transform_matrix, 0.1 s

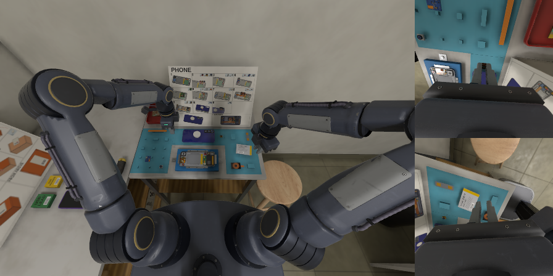R 381 -217 856, 0 0 -100, -94 -35 0, 13. L 504 171 829, -4 0 -100, 100 2 -4, 9. Base. Head 0 56. Camera 44 0 1445, 56 0 -83, 0 -100 0
right matrix: 0.352 -0.936 0.002 0.381 -0.936 -0.352 0.004 -0.217 -0.003 -0.003 -1.000 0.856; gripper: 0.013
left matrix: -0.017 0.999 -0.036 0.504 1.000 0.017 -0.004 0.171 -0.004 -0.036 -0.999 0.829; gripper: 0.009
base: 0.000 0.000 0.000
head: 0.000 0.977

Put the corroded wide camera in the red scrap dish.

right matrix: 0.352 -0.936 0.002 0.381 -0.936 -0.352 0.003 -0.217 -0.002 -0.003 -1.000 0.856
left matrix: -0.024 0.999 -0.033 0.530 1.000 0.025 0.004 0.218 0.005 -0.033 -0.999 0.828; gripper: 0.000
